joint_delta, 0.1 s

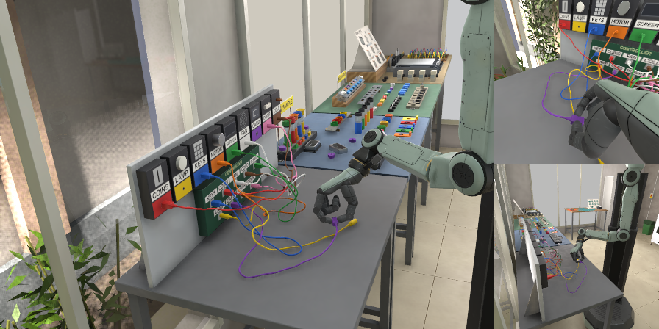R joints 83 -8 99 45 -89 -46, 283 -267 899, 22 42 -88, 89 -46 0, 2, tips 20 41 128, 26 70 132, 8 54 76, -13 51 68. Torso joints 818. Base. Camera 825 767 1550, -26 -89 -36, -95 31 -8

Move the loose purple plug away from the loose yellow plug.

R470505504497477476498t504518491i502481488m500499501r500499500 B500500500
